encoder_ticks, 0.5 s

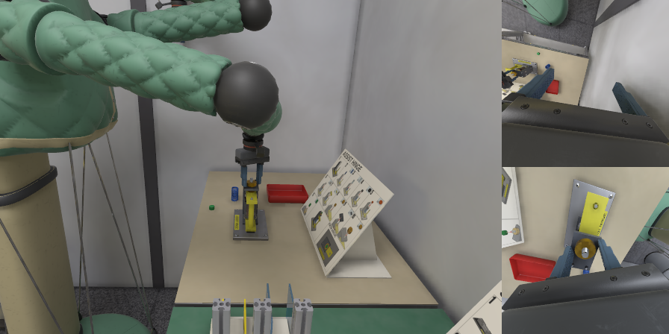R joints 80 20 -106 107 -106 74 152, 623 81 171, 0 0 -100, -88 -48 0, 47. L joints 99 -7 63 137 64 102 46, 302 578 640, 0 0 -100, 0 100 0, 110. Torso joints 864. Base. Camera 586 -992 602, 3 94 -33, 100 -2 3
2954,2280,837,3266,839,2892,3777,47,3169,1966,2769,3605,2774,3211,2567,110,864,0,0,2048

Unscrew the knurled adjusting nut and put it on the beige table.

2955,2279,836,3266,841,2893,3765,25,3170,1966,2769,3605,2774,3211,2566,110,864,0,0,2048
